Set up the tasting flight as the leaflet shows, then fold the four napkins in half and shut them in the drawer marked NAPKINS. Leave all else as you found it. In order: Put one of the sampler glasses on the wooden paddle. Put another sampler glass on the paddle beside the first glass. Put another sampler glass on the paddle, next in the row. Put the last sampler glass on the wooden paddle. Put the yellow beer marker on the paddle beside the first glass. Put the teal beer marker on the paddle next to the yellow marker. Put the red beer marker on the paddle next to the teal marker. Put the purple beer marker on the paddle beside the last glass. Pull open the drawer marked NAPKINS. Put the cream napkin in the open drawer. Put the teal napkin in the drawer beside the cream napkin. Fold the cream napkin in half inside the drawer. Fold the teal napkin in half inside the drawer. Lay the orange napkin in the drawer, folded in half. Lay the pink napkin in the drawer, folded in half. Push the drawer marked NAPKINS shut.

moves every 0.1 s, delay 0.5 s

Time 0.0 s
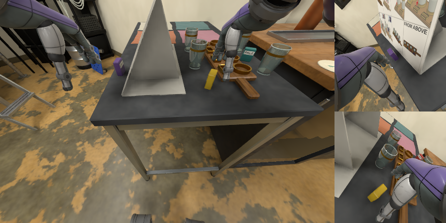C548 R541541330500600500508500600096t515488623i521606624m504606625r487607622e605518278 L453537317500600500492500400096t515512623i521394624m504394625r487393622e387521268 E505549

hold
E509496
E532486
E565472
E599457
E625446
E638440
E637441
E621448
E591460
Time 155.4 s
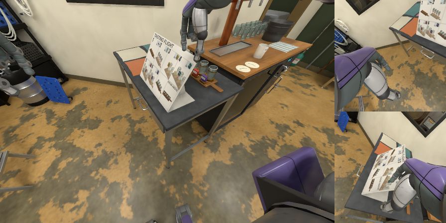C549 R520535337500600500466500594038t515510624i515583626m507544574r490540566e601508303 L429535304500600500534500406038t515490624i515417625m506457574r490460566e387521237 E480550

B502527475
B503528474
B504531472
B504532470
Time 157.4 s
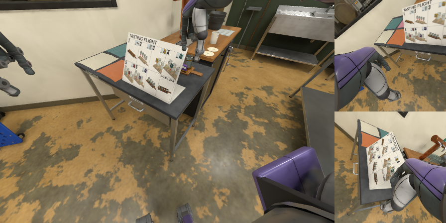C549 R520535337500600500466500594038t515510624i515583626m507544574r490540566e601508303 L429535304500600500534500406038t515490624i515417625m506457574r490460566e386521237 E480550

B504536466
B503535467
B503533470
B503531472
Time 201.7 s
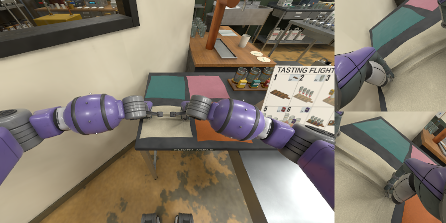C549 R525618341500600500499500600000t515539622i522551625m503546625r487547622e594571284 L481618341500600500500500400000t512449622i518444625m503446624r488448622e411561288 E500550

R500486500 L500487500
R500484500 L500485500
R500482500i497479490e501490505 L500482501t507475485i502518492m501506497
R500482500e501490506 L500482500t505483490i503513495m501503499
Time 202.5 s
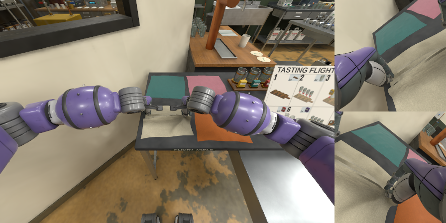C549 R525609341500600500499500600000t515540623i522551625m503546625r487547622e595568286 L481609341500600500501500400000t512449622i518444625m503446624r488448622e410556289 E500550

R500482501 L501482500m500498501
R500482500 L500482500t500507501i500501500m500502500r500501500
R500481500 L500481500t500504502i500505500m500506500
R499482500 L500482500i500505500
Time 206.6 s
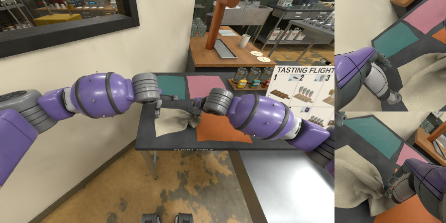C549 R539614341500600500499500600000t515539623i522550625m503546625r487547622e604566278 L493601342500600500501500400070t515496624i521410626m504410625r487410622e420555296 E500550

R500501500
hold
hold
L501502500t500493500i500504499m500506500r500506500
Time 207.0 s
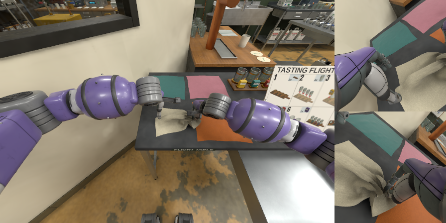C549 R539617341500600500499500600000t515539623i522550625m503546625r487547622e604567277 L495603342500600500500500400070t515496624i521410626m504410625r487410622e421555297 E500550

L503505499t500488500i500510499m500511500r500511500
L504509498t500494500i500511500m500511500r500511500
L506511498t500496500i500506500m500505500r500505500
L506512498i500500501m501500500r500502500
L506512497t501490500i500504500m500502500r500501500
L506513497t500499500i500502500m500502500
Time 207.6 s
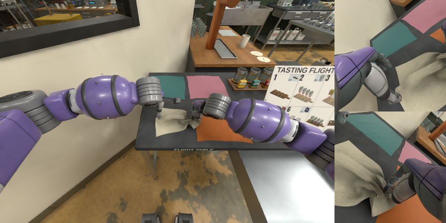C549 R539617341500600500499500600000t515539623i522550625m503546625r487547621e604567277 L495603342500600500501500400064t515492624i521413625m504413625r487413622e422555297 E500550

L506512498t500495500i500504500
L506512498t499502500i500499500
L505512498i500499500
L503511498t500502500i500499500
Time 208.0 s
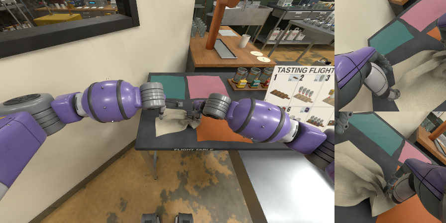C549 R539617341500600500499500600000t515539623i522550625m503546625r487546621e604567277 L497608341500600500500500400051t515486624i521420626m504420625r487421622e424558297 E500550

L501509500
L500509500
L500509500e501501500
L500508500
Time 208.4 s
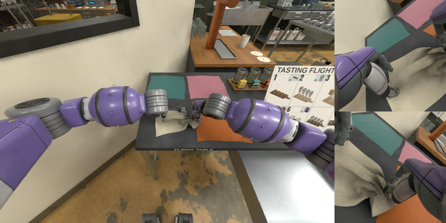C549 R539617341500600500499500600000t515539623i522550625m503546625r487547621e604567277 L499612340500600500501500400044t515482624i521424625m504422625r487422622e426561297 E500550

L500505500
L500503500
hold
hold
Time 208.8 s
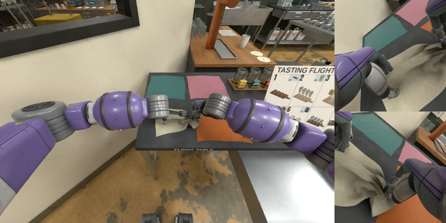C549 R539617341500600500499500600000t515539623i522550625m503546625r487547621e604567277 L500617340500600500500500400046t515484624i521423625m504423625r487422622e427563296 E500550

Lt500506500i500493500m500493500r500494500
Lt500513500i500486500m500486500r500489500
Lt500521500i500478499m500478500r500484500
Lt500519499i500473497m500474498r500483500
Lt500516499i500482498m501470497r500484500
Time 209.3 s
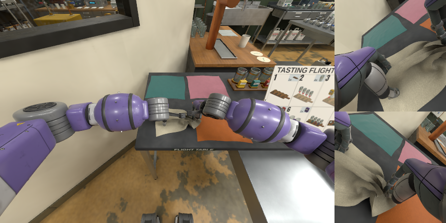C549 R539617341500600500499500600000t515539623i522550625m503546625r487546621e604567277 L500619340500600500500500400046t515484624i521423625m504423625r487422622e427563296 E500550

Lt500509499i500494500m501475496r500490500
Li500500501m500492499r500493500
Lm499507502
Lm499512503
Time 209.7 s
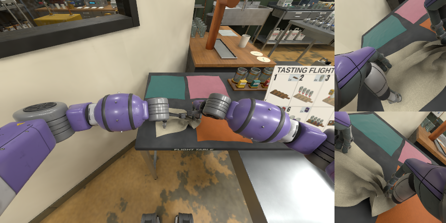C549 R539617341500600500499500600000t515539623i522550625m503546625r487546621e604567277 L500619340500600501500501400078t515500625i521406625m504408625r487409622e427563296 E500550

hold
Lm500504501
Lm500503501
hold
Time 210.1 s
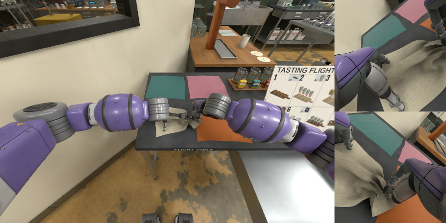C549 R539617341500600500499500600000t515539623i522550625m503546625r487546621e604567277 L500619340500600500500500400096t515512623i521394624m504383622r487394622e427563296 E500550

Lm500503501
hold
hold
Lm501503501
hold
hold
Lm500504501
hold
Lm500504500
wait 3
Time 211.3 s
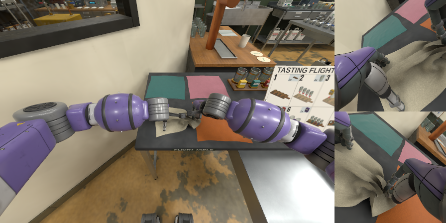C549 R539617341500600500499500600000t515539623i522550625m503546625r487546621e604567277 L500619340500600501500501400096t515512623i521394624m504394625r487393622e427563296 E500550

hold
hold
hold
hold
Lm500502501
hold
hold
hold
hold
hold
hold
hold
hold
Lm500502500
hold
Lm500501500
hold
hold
hold
hold
hold
hold
hold
hold
hold
Lm501501501
hold
hold
hold
Lm500501500
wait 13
Lm499500500
hold
hold
hold
Lm500501500
hold
Lm501500500
hold
hold
hold
hold
hold
Lm500500501
hold
hold
hold
hold
hold
hold
Lm500500499
hold
L500501500499500500500
L500499502495500500500
L500497504491500500500
L500498507492500500500
L500500510m500500501
L500501511m500498501
L500502511m500494500
L500502511m500492500
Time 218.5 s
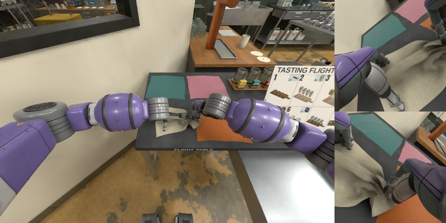C549 R539617341500600500499500600000t515539623i522550625m503546625r487546621e604567277 L500619340500600497501497400096t515512623i521394624m504394625r487393622e427562297 E500550

L500502512m500491499
L499502512m500490499
L499502512m500490499
L499502511m500491499
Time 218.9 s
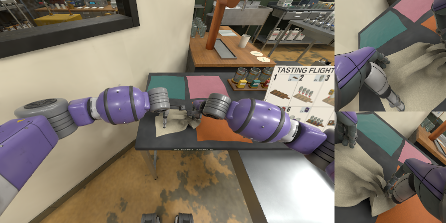C549 R539617341500600500499500600000t515539623i522550625m503546625r487546621e604567277 L500618343500600492501492400096t515512623i521394624m504400626r487393622e429561298 E500550

L500502511m500492499
hold
L500502504m500493499
hold
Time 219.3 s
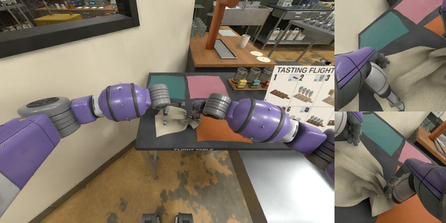C549 R539617341500600500499500600000t515539623i522550625m503546625r487546621e604567277 L500618347500600492501492400096t515512623i521394624m504397626r487393622e430561298 E500550

L499502501m500495499
Lm500497499
hold
Lm499498499
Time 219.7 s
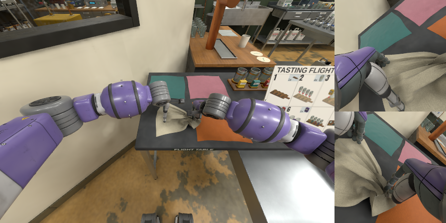C549 R539617341500600500499500600000t515539623i522550625m503546625r487546621e604567277 L500618351500600492501492400096t515512623i521394624m504392625r487393622e431561299 E500550

L500499501m499499500
L500497501
L500493501m500501500e499493502
L500489499m500503501
L499488499m500504501
L499492498501500500500
